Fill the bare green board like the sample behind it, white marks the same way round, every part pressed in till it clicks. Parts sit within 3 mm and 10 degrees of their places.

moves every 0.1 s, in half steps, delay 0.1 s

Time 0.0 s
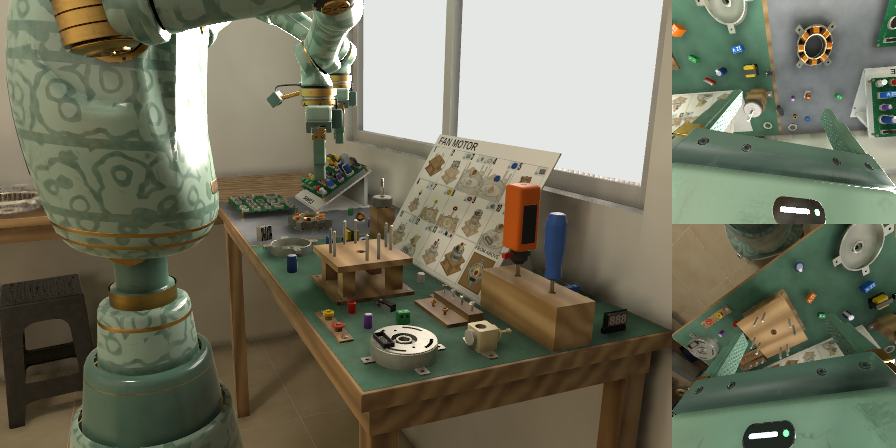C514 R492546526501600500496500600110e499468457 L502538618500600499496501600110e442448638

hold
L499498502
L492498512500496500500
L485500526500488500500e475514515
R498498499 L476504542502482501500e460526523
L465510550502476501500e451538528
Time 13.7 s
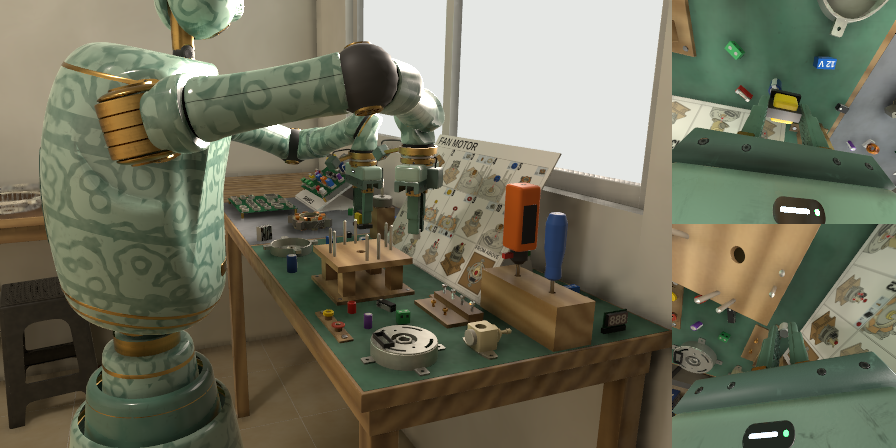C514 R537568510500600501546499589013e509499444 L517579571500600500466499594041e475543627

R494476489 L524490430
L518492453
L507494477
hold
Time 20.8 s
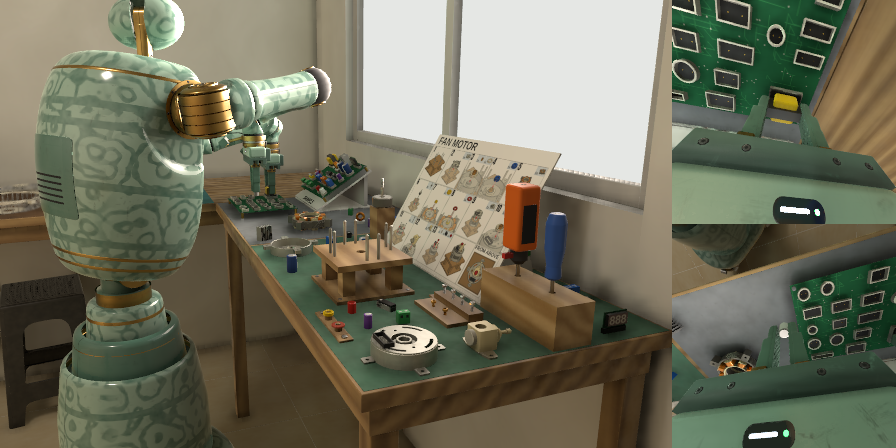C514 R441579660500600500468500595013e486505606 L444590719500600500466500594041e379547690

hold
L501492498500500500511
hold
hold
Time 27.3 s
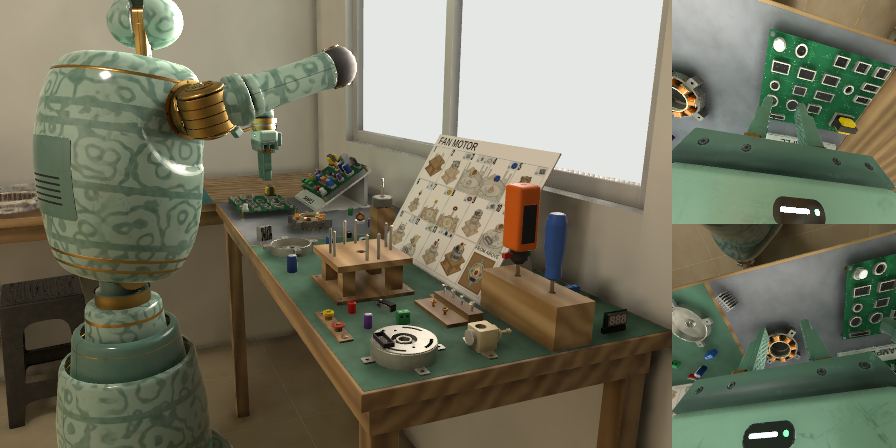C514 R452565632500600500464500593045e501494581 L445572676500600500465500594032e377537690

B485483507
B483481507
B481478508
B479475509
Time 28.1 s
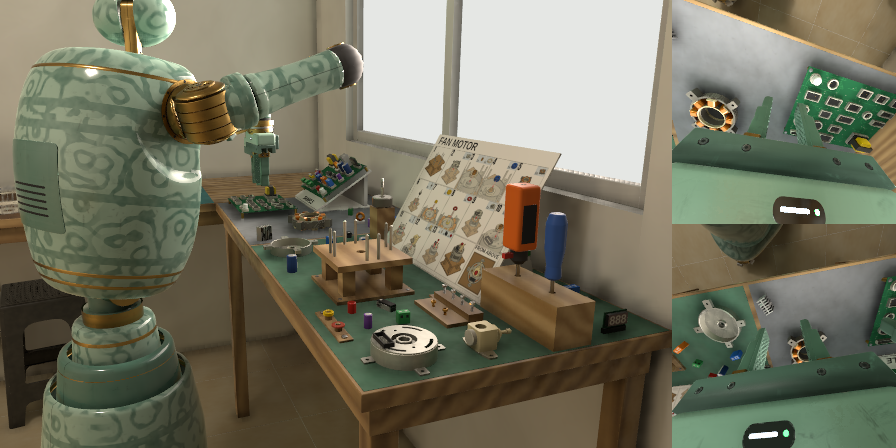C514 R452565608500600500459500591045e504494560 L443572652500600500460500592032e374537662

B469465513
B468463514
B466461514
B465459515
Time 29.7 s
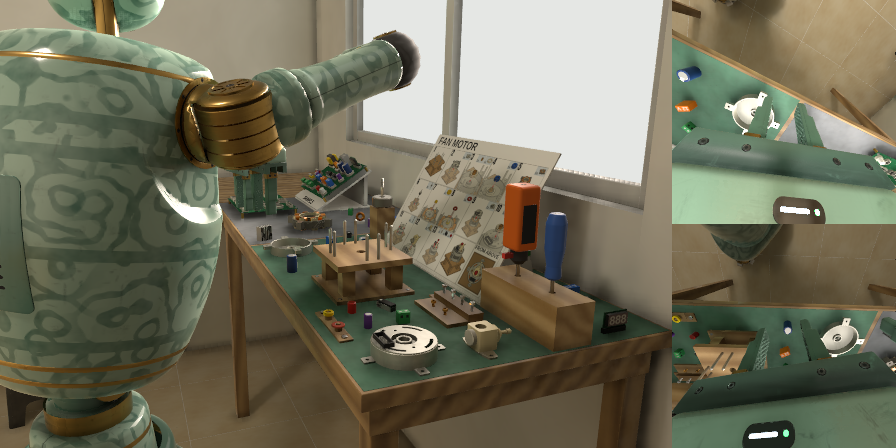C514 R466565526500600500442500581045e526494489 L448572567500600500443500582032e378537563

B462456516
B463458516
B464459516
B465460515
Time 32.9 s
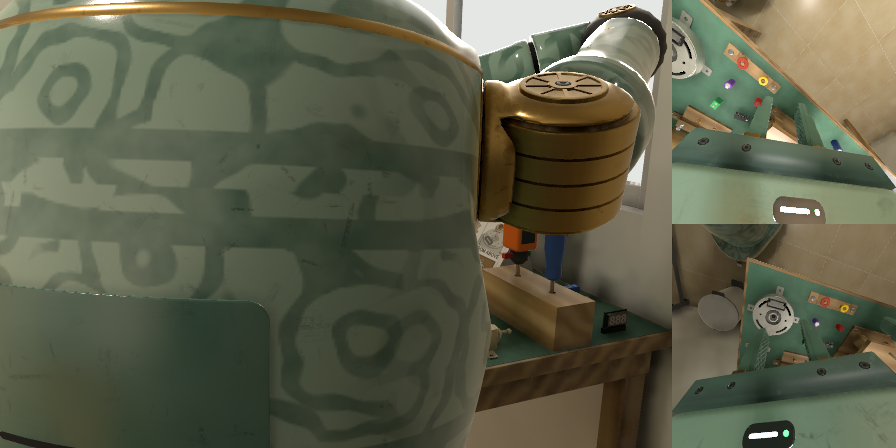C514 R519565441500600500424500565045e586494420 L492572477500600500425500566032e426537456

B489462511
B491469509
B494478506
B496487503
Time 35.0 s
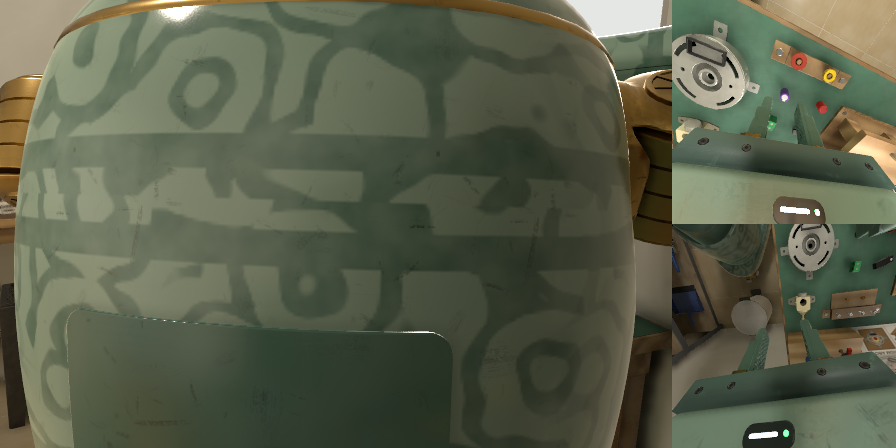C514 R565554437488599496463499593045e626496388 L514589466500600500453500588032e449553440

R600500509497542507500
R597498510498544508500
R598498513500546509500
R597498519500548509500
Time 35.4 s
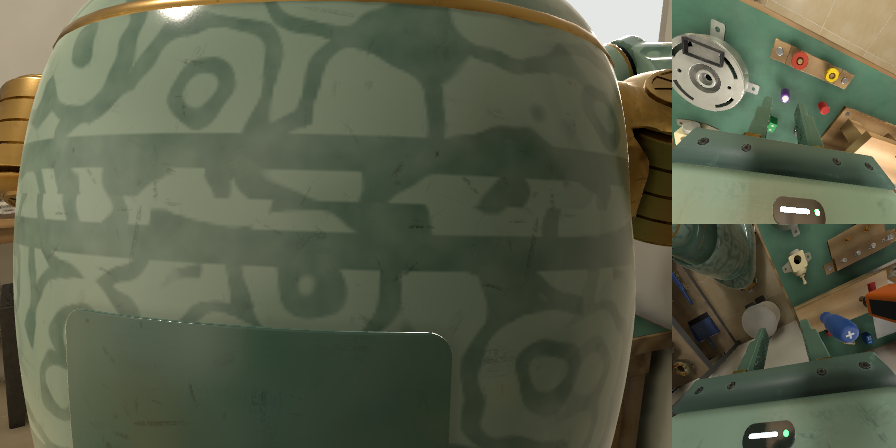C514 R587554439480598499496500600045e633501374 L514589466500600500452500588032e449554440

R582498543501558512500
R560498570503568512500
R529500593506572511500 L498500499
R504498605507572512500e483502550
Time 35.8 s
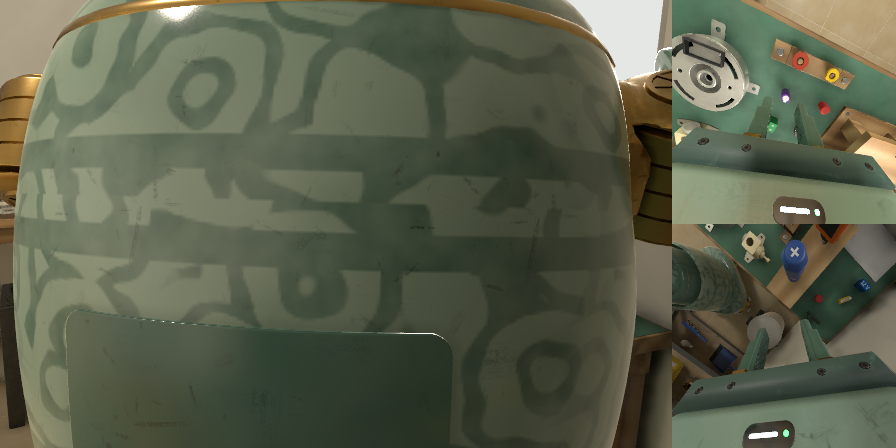C514 R603553450473596512541501591045e633504375 L514589466500600500452500588032e449554440

R490498610512570512500e479498554
R489498612514570509500
R490500610514570509500
R490508606514566507500
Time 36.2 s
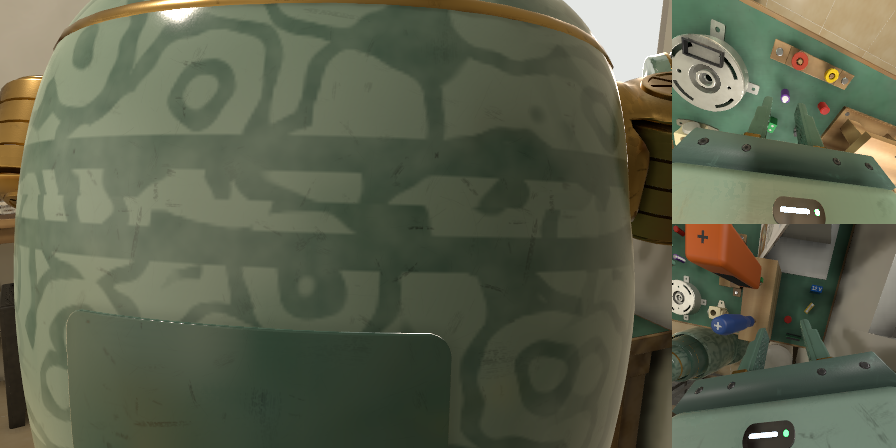C514 R603553474477592532582500558045e628504387 L514589466500600500452500588032e449554440

R491528584514554504500
R492544560512538503500
R494546532508520502500
R496536514
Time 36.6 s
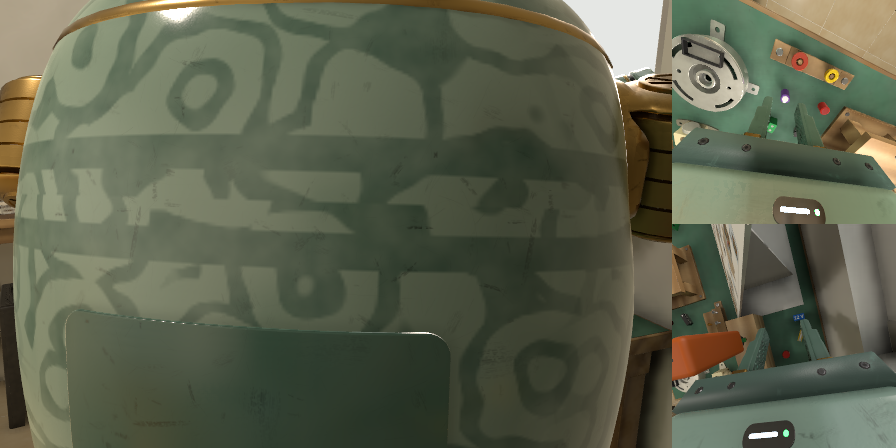C514 R602560490488588545597501525045e624508395 L514590466500600500452500588032e449554440

R494520504503502499500
hold
hold
hold
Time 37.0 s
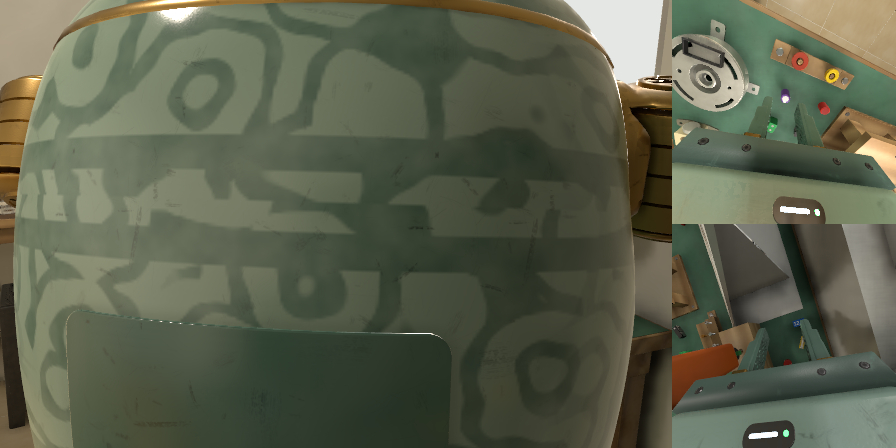C514 R601564491489588547597500523045e624510395 L514589466500600500452500588032e449554440

hold
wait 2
R502508481496498498511 L496498498500512500500
R507520461495496497500 L492498498499520502500
R511530448492494498500 L494498499499514502500
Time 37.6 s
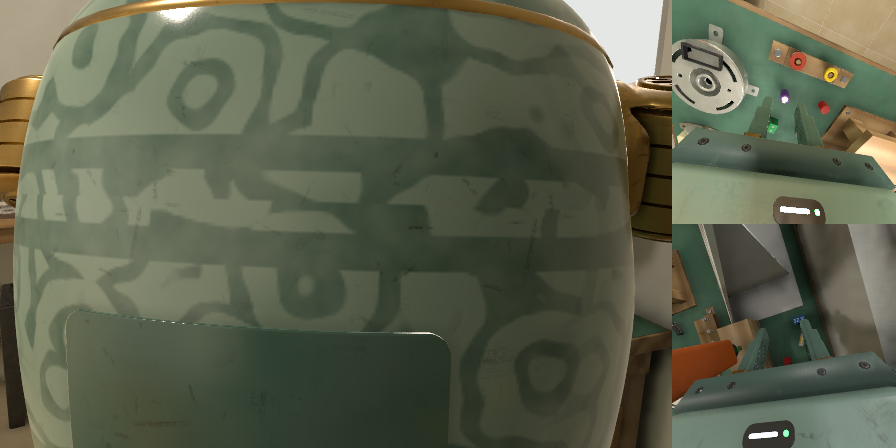C514 R602566489489588545597500524056e625510394 L514589466500600500458500591032e449554440

R513540444490492498500
R514550465486492496500
R513558491485490495500
R509558519486490496500
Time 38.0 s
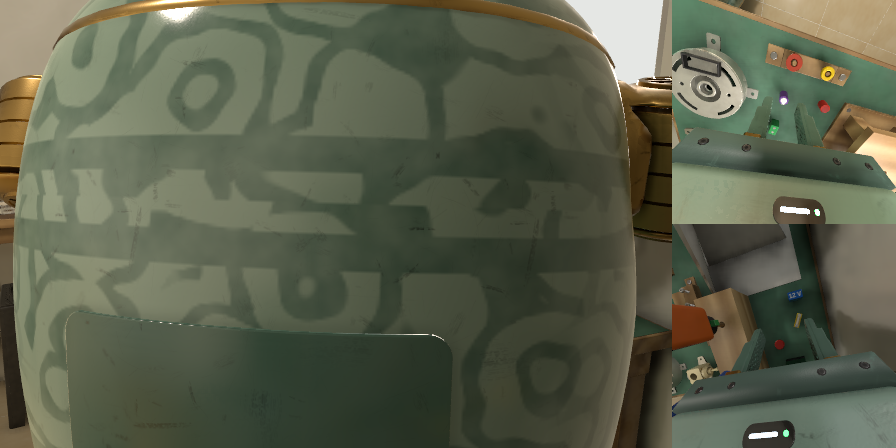C514 R605577480489593536595500531056e627513391 L513589466500600500461500592032e449554440

R506554538490494498500
R505544531495496497500
R501534516
R500518504
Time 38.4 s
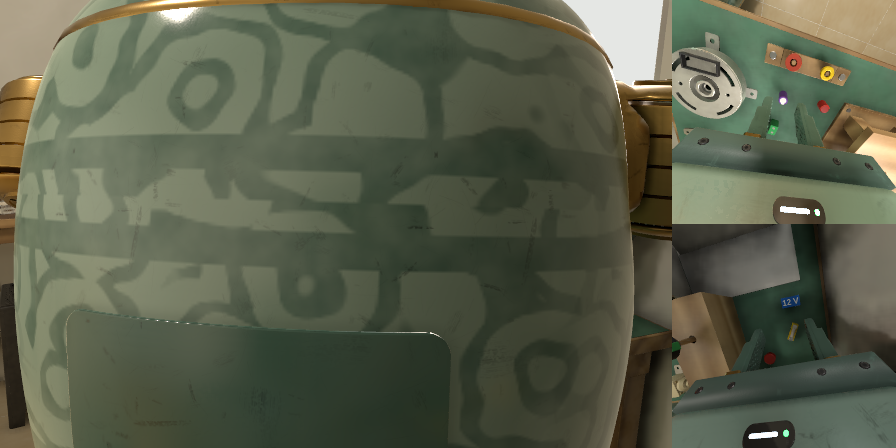C514 R606588486489595530594500535056e621518400 L513589466500600500461500592032e449554440

R500504500500500500500
hold
hold
L499500497
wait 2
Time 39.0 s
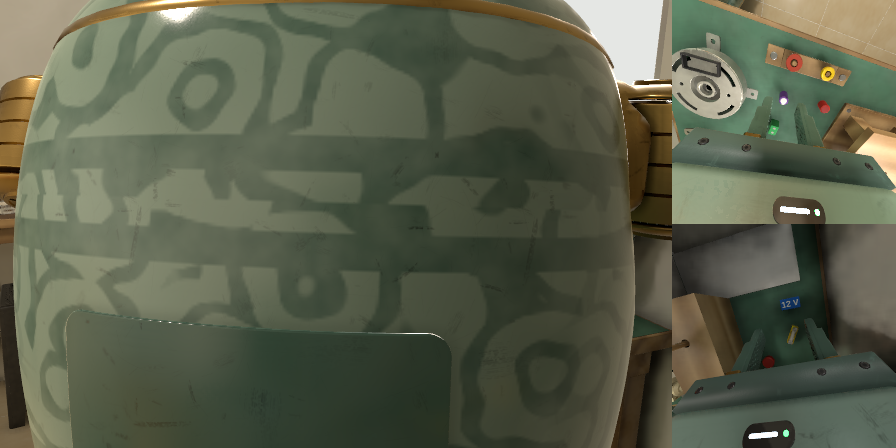C514 R606589486489595530594500535056e621519400 L513589466500600500461500592032e448554440

hold
R499490517500502500500 L500498500500498500500
R496482531500504500500 L498498499501494498500
R494494531500504500500
R496510522501504498500 L499500497
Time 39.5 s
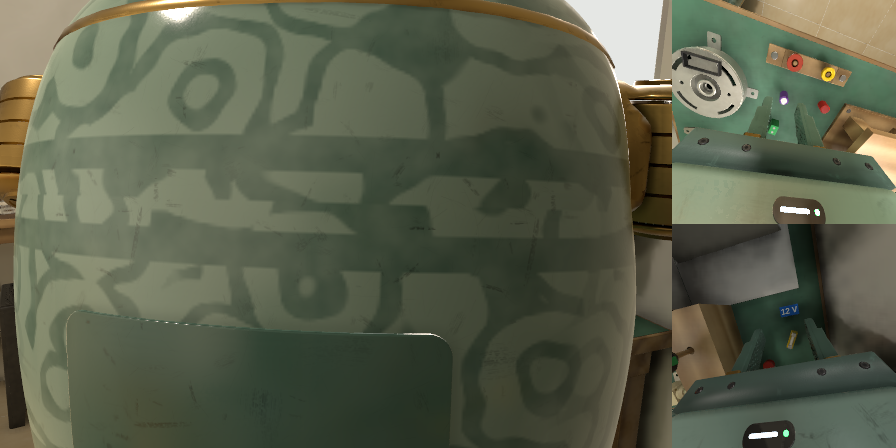C514 R606587490489595530594500533056e618518403 L513589466500600500459500591032e448554440

R499512511
hold
hold
hold
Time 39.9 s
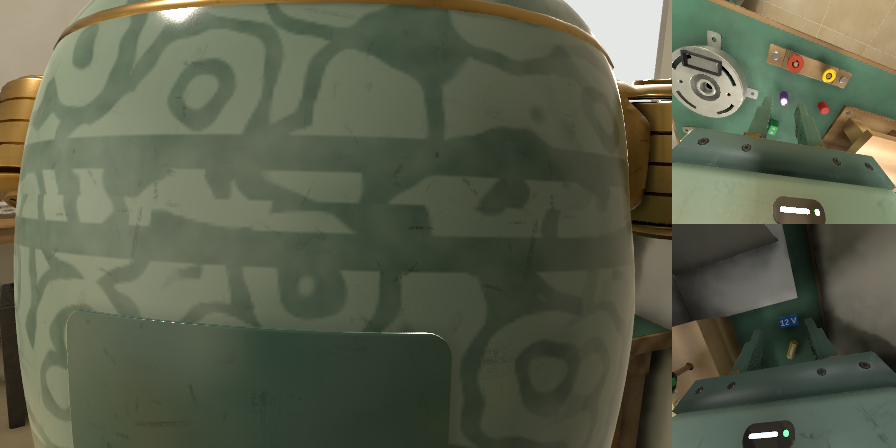C514 R606589493490595530595499532056e615520406 L513589466500600500459500591032e448554440

hold
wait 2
R499518511 L500516500500510500500
R500536520 L500534500499518502500
R499536515499498502500 L499534502499512502500
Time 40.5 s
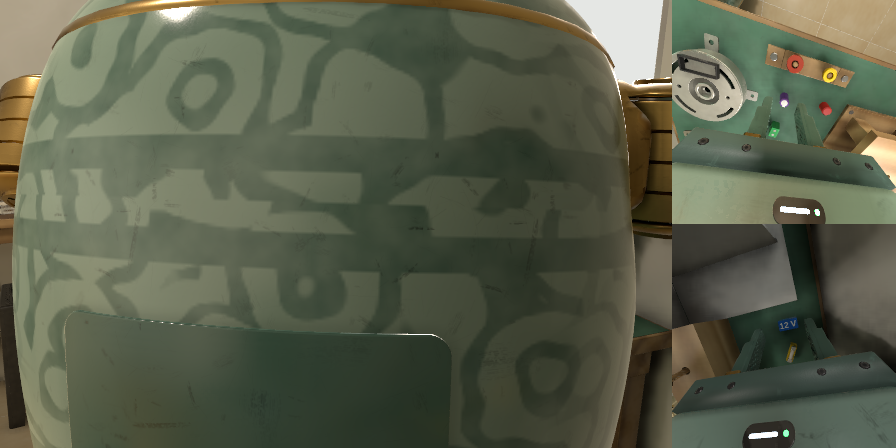C514 R606593495490595530595500532056e612523408 L513593466500600500465500594032e449556438

R499522506 L500522500500506500500
R498510499 L501510498e503514488
hold
hold
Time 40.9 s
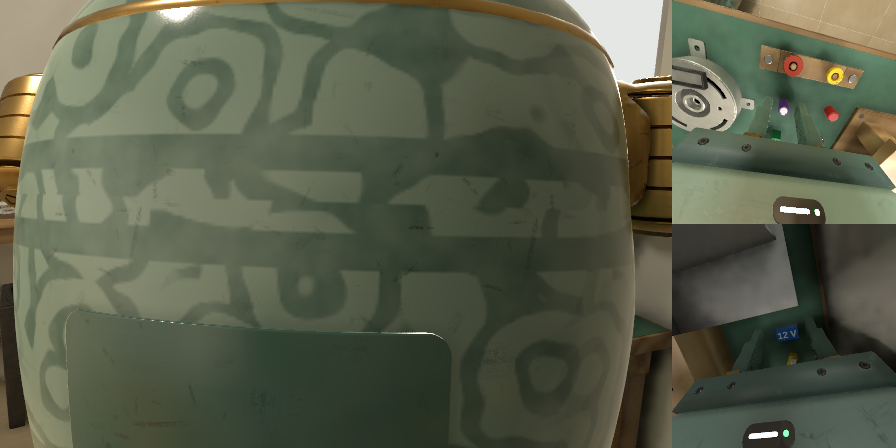C514 R605596496489595530595500533056e610525409 L513596466500600500467500595032e450559436

hold
R501498498503500499460 L498498499500500500468
R501498498503500499460
R501498498500500500460
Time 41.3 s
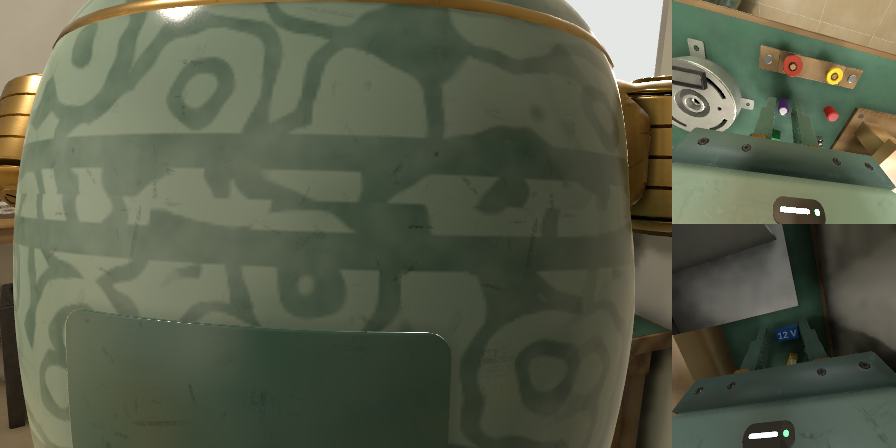C514 R606596496490594531595500533027e611525409 L513596466500600500467500595013e449559436

hold
R501484494 L496486500500508500500
R505460485500502500500 L489464504500524500500
R511436468 L481450507500546500500e475462526
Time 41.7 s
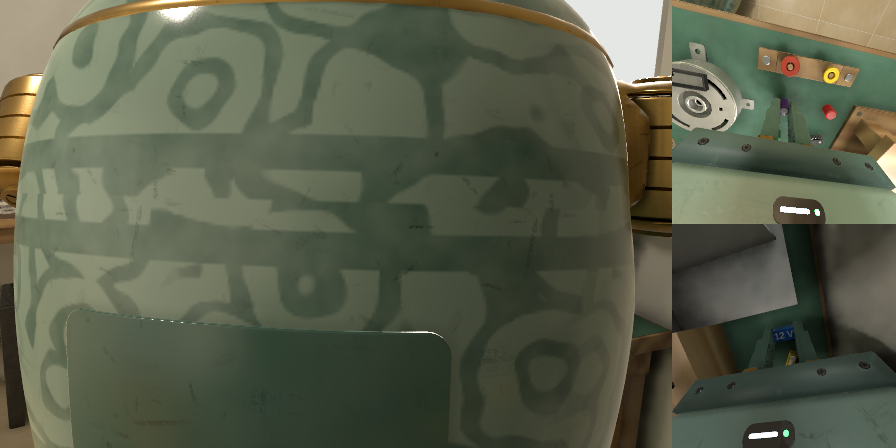C514 R606592494490595531595500532027e613522407 L512593467500600500476500597013e448557438

R515424450 L471448511500566500500e465454528
R513416444 L465450512498576499500e465458523
R506406454500502500500 L465454512497580501500e466460521
R498400471500504500500e519444469 L470464512499570502500e471468515
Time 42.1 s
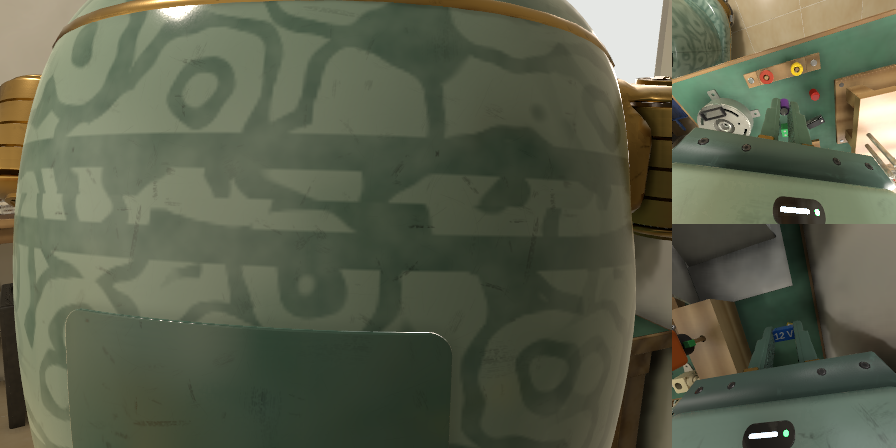C514 R609574484490594532595499531027e624512396 L505582470500600500530500595013e441548443

R492398485497506501500 L476472509500554500500e477472511
R486396493497506501500 L484482506500532500500e483478508
R483394499500506500500 L495492502500514500500e492488503
R481396498500508500500
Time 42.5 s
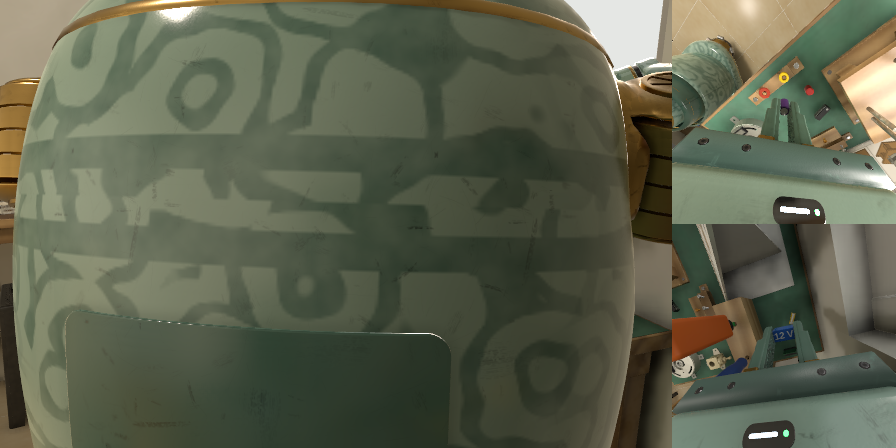C514 R606552482491594532596500527027e624500393 L502578471500600500555500584013e437543445

R477398498500510500500
R461410495500518500500
R438428491498530499500
R419452489498538499500
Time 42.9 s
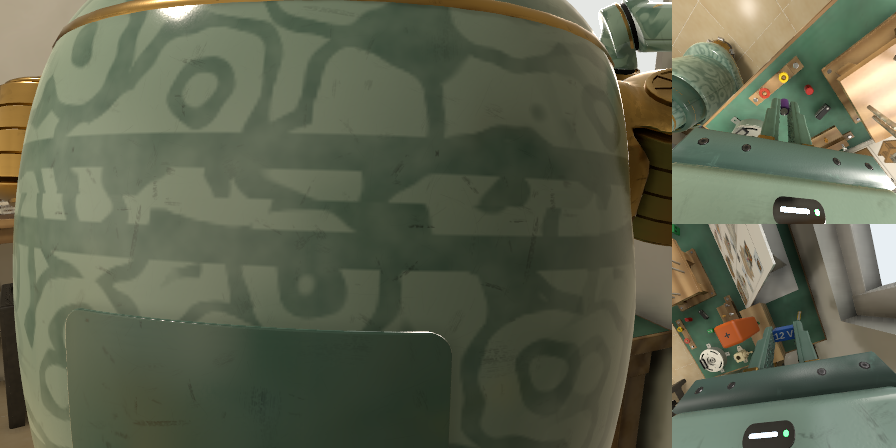C514 R597532481496595532599500512027e619490394 L502578471500600500555500583013e437543445

R407476485500544500500
R402492483500548500500
R402498483500550500500
R402504483500550500500
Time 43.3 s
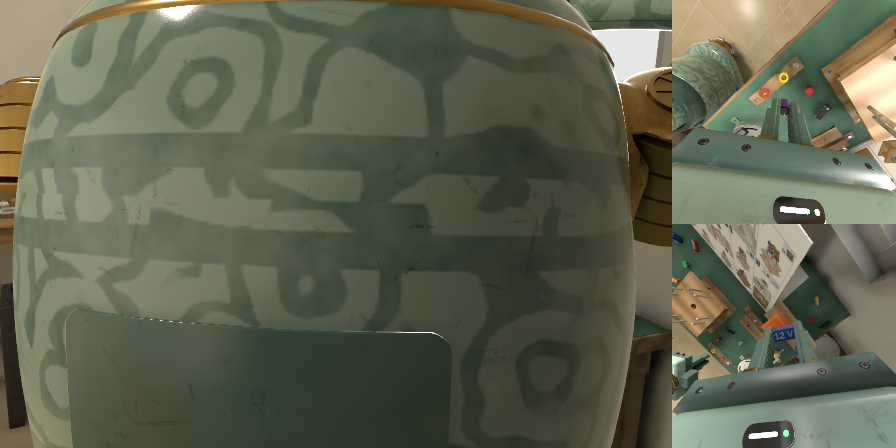C514 R577529478508594532597499477027e611484400 L502578471500600500555500583013e437543445

R402510483499550502500
R417530490499546502500
R440562501500540500500
R466586511500530500500
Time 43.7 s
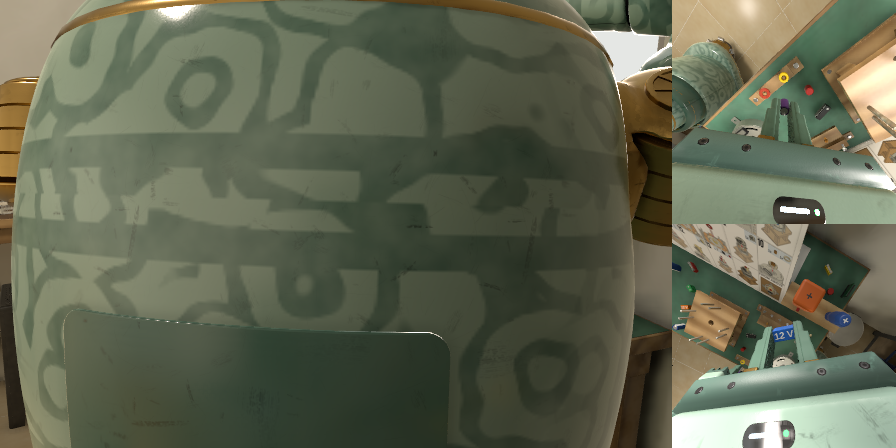C514 R559537476519594527584499445027e599484410 L502578471500600500555500584013e437543445

R492596518501520503500
R503586517501512503500
R506562511500506500500
R504536506
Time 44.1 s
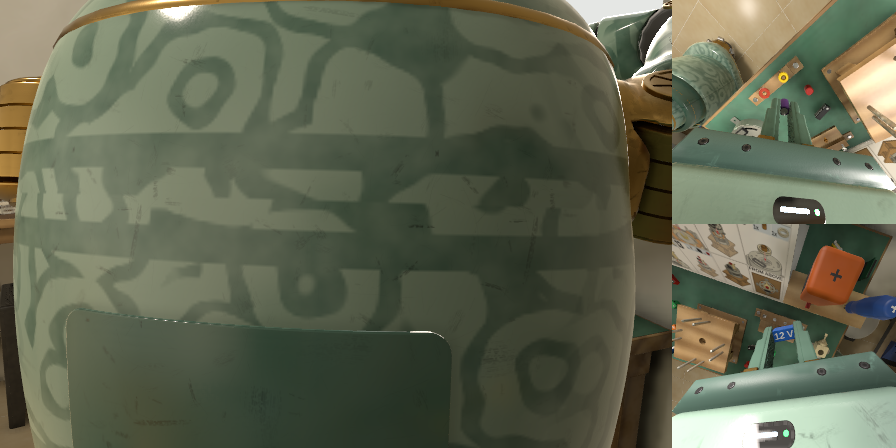C514 R558555480521595525577500436027e597494416 L502578471500600500555500583013e437543445

R502514501
R501502498502502501500
hold
R500498500500500500500
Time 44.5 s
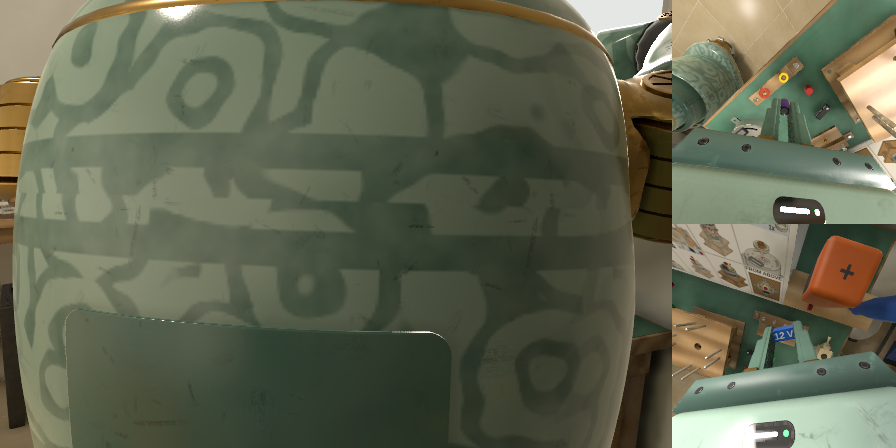C514 R558557480521595525576500435027e597495416 L502578471500600500555500584013e437543445

hold
hold
B501502499
B503509497
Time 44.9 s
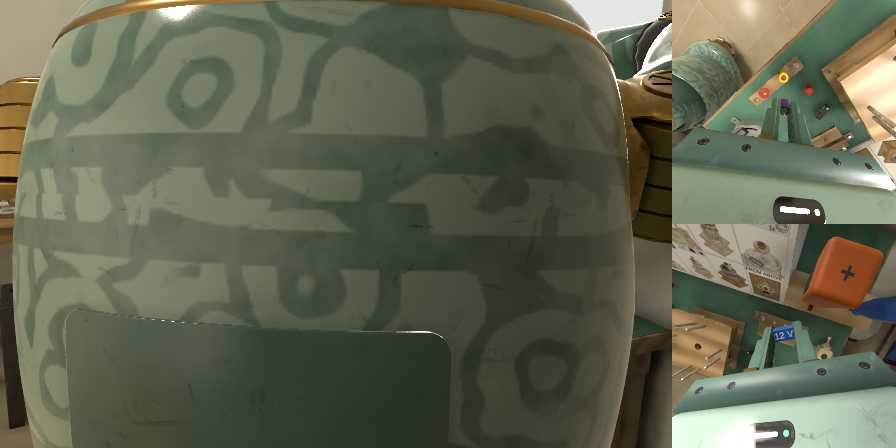C514 R558557481521595525577500436027e597495416 L502578471500600500555500583013e437543445

B507519494
R496498500 B511528492
B514536489
L497500501 B517543487
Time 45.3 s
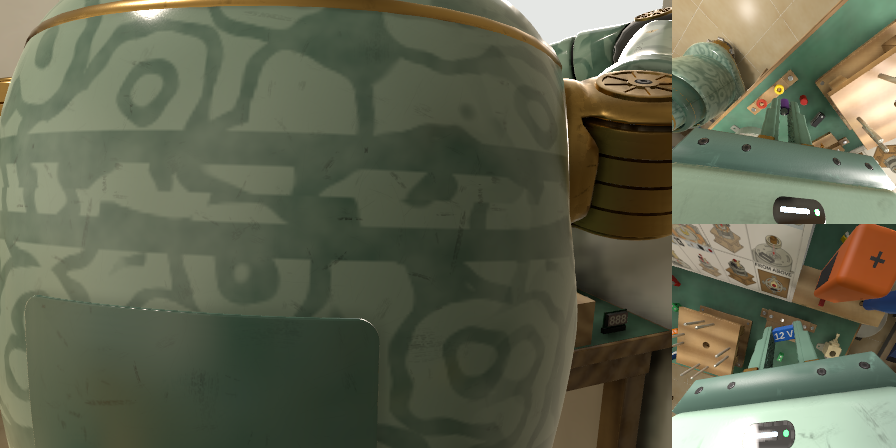C514 R551557485521595524575500434027e589495420 L495578477500600500557500582013e429543453

B519547486
B520549485
B520550484
B519549485
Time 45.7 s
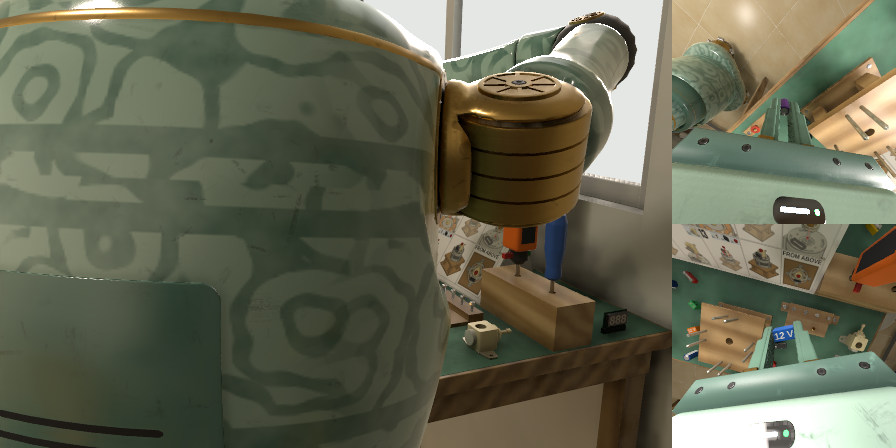C514 R538557495523595523572500430027e573495428 L481578490500600500561500579013e415543468

B517545486
B515540488
B513533490
B510525493
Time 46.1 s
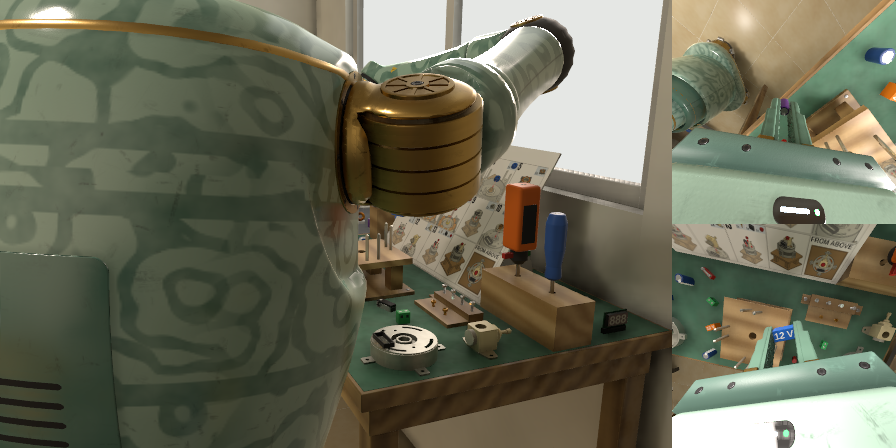C514 R528557504524595522569500428027e560495435 L471578501500600500564500577013e404543481

B506515496
hold
B501501499
B501501499
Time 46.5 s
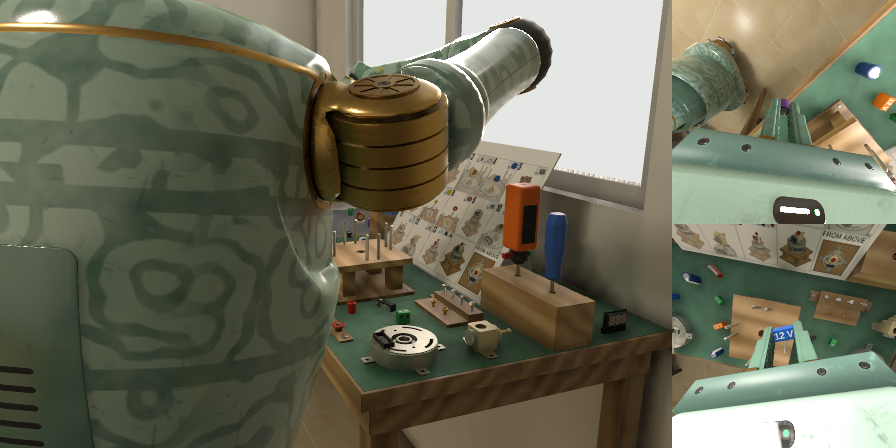C514 R526557505524595522569500427027e557495437 L469578503500600500564500577013e401543485

B502503499
B503504499
B504505499
B504505498
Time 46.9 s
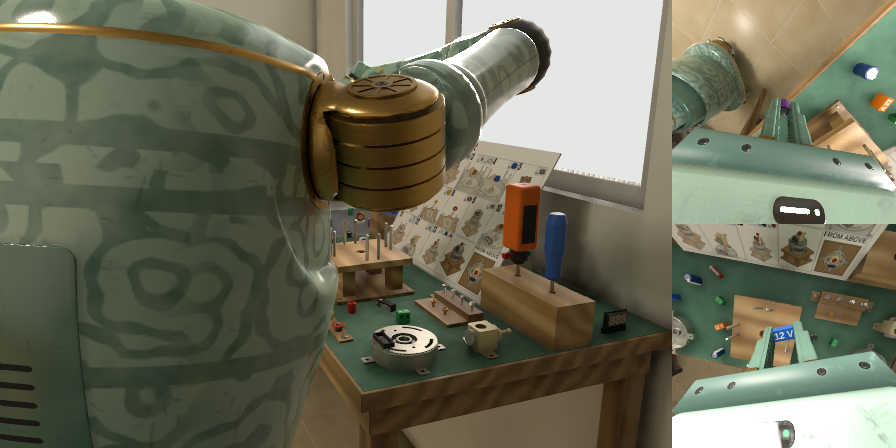C514 R525557507524595522568500427027e556495438 L468578505500600500565500576013e401543486

B505506498
B506508497
B507509497
B508509497
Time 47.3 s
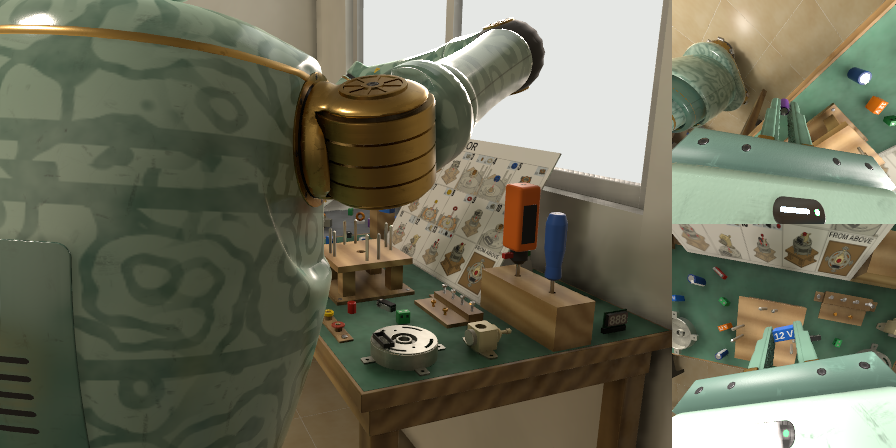C514 R524557510524595522568500426027e554495441 L467578508500600500565500576013e399543490

B509510497
B510512496
B510513495
B511513495
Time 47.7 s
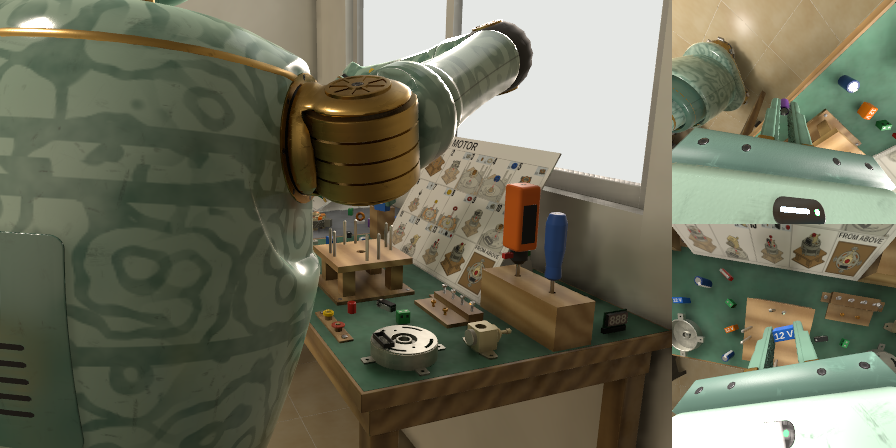C514 R522557514524595522567500426027e552495445 L465578513500600500566500575013e397543496

B511514495
B512515495
B513516495
B514516495
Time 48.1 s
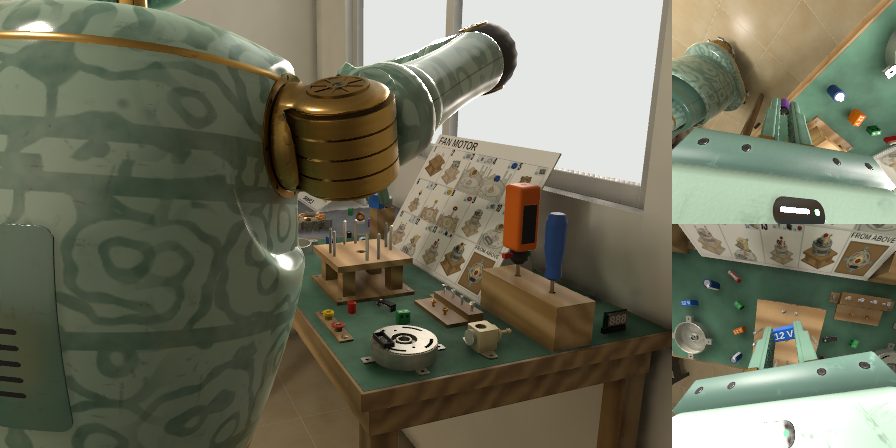C514 R520557520524595521566500425027e548495450 L462578520500600500567500574013e394543504

B515517494
B515518493
B515519493
B516520494
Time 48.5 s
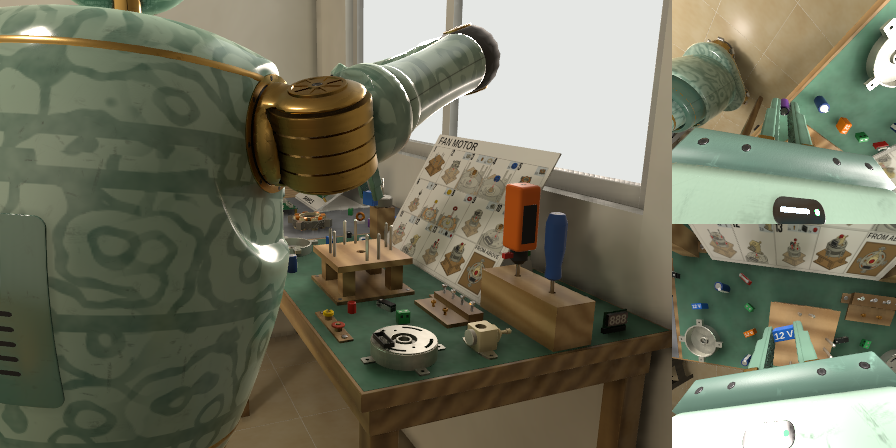C514 R517557527525595521564500423027e544495457 L460578528500600500569500573013e392543514

B517521493
B518521493
B518521493
B518522492
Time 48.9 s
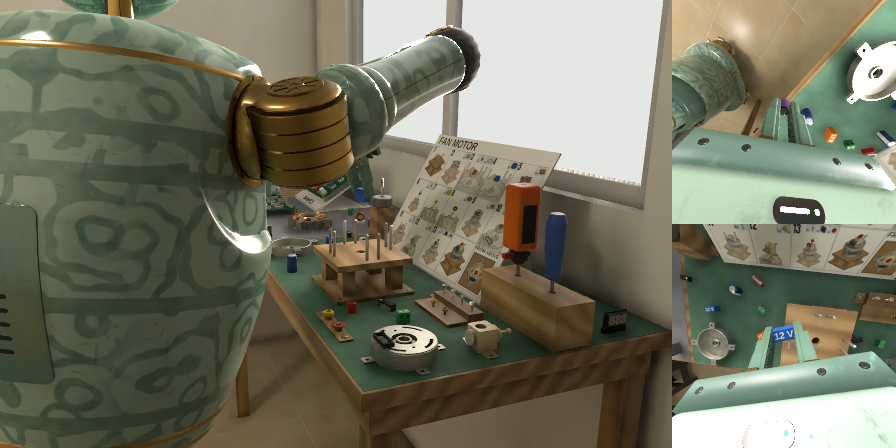C514 R514557536525595520563500422027e540495465 L456578538500600500570500571013e388543525

B519523492
B520524492
B520524492
B520524491
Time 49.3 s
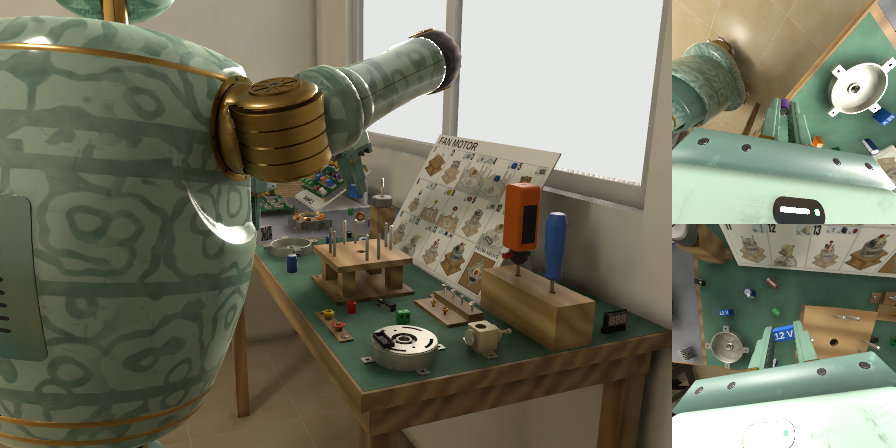C514 R510557546526595520561500420027e534495474 L453578549500600500572500569013e385543538

B520525491
B521526491
B522526492
B522526491
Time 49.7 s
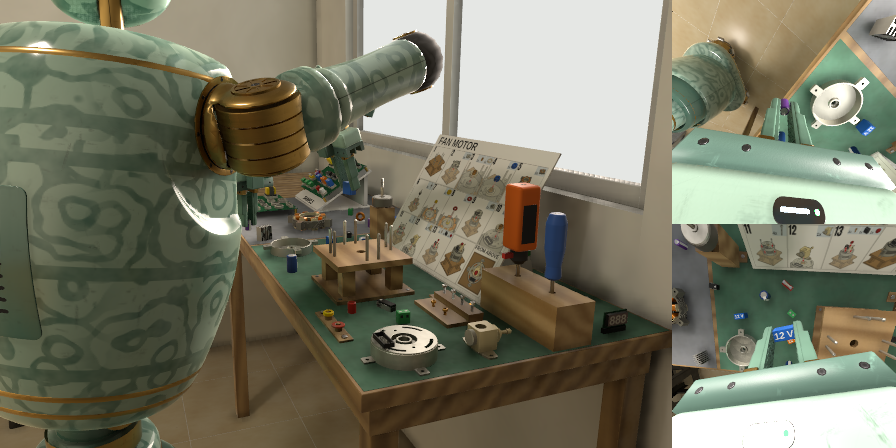C514 R507557556526595519558500419027e529495484 L450578561500600500574500567013e381543551

B522526491
B522526491
B522527491
B522527491
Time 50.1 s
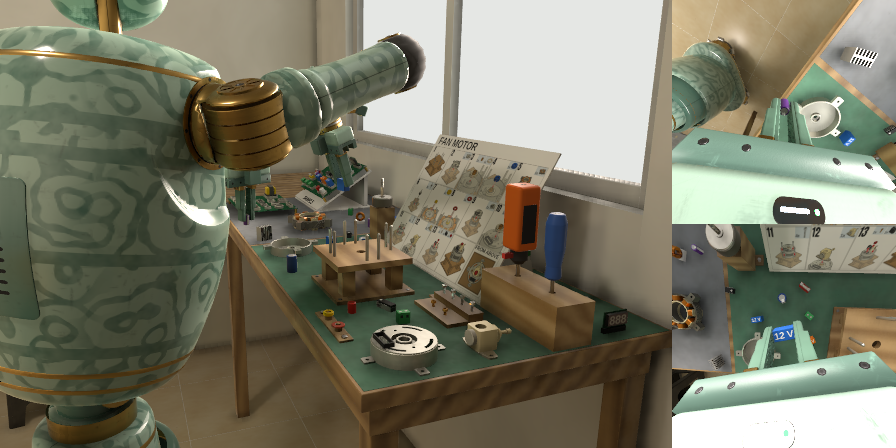C514 R504557567527595518556500417027e524495494 L447578573500600500576500565013e378543566

B523527490
B523528490
B523528491
B523528491
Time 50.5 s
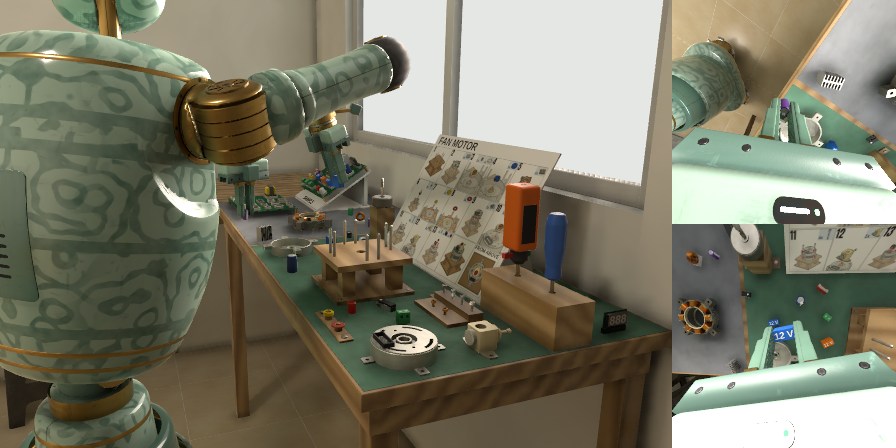C514 R501557579527595518554500416027e519495505 L445578587500600500578500563013e375543581

B523528490
B523527490
B523527491
B523528491
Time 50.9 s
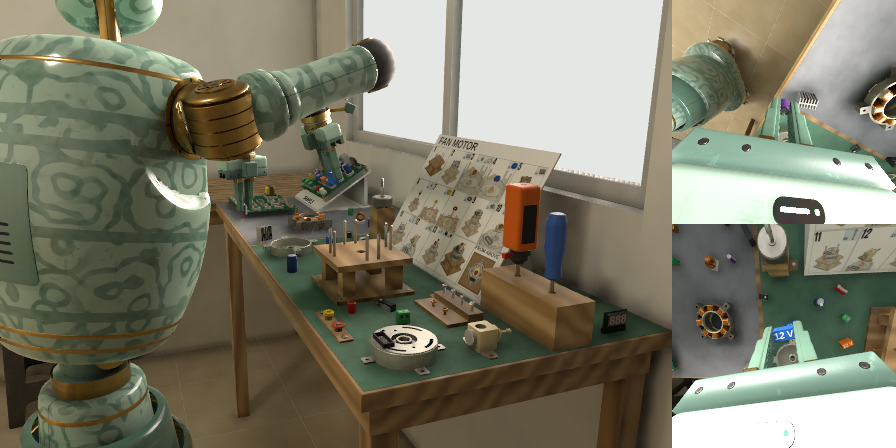C514 R499557590528595517551500414027e514495516 L442578600500600500579500561013e373543597

B523528490
B523527490
B522527491
B522527491
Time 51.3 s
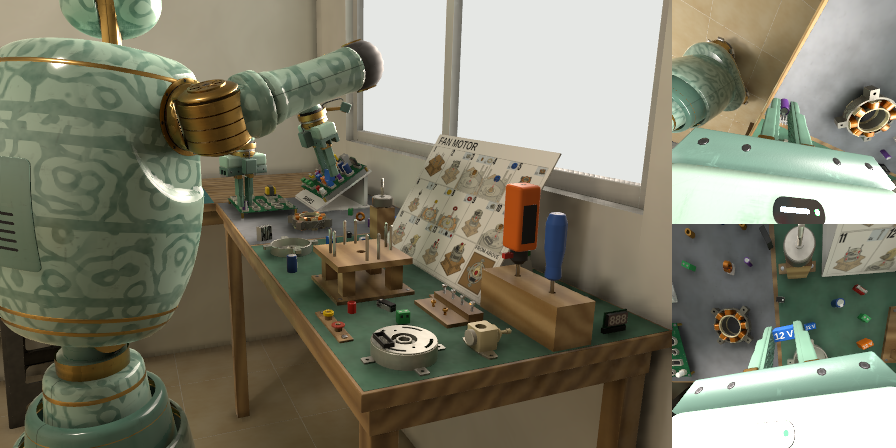C514 R497557602528595516549500413027e510495528 L441578613500600500581500558013e371543612

B522527491
B522526491
B522526491
B521526491
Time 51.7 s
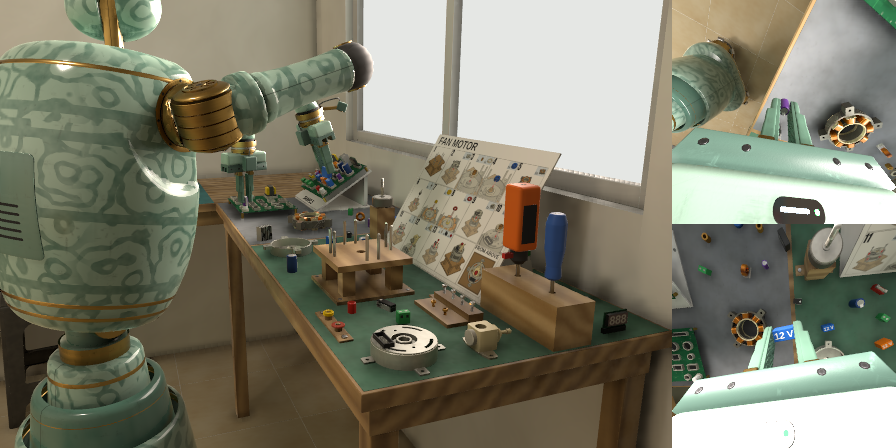C514 R495557613529595515546500411027e506495539 L439578626500600500583500556013e369543627

B521525491
B521524492
B520524492
B519524492
